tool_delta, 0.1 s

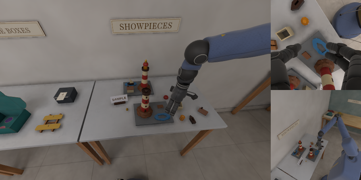R 233 527 390, 0 100 -1, -60 -1 -80, 67, tips 0 -53 177, 15 35 164, -15 36 165. Base. Camera 651, 0 69 72, 100 0 0

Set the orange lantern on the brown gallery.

R531480526500500500487t500512490i500497496m500497495 B500500500
